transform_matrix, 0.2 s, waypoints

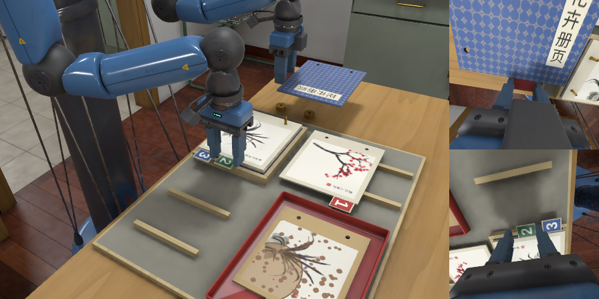R 383 -62 61, 0 0 -100, -100 -1 0, 45. L 351 264 88, 0 0 -100, 1 -100 0, 39. Base. Camera 747 -600 558, -45 66 -60, 84 54 -4
right matrix: 0.006 -1.000 -0.001 0.383 -1.000 -0.006 0.002 -0.062 -0.002 0.001 -1.000 0.061; gripper: 0.045
left matrix: 1.000 0.010 -0.003 0.351 0.010 -1.000 0.001 0.264 -0.003 -0.001 -1.000 0.088; gripper: 0.039
base: 0.000 0.000 0.000

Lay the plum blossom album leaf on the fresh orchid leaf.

right matrix: 0.009 -1.000 0.012 0.472 -1.000 -0.009 0.000 -0.052 0.000 -0.012 -1.000 0.071
left matrix: 1.000 0.010 0.003 0.351 0.010 -1.000 0.000 0.264 0.003 0.000 -1.000 0.088; gripper: 0.029
base: 0.000 0.001 0.000
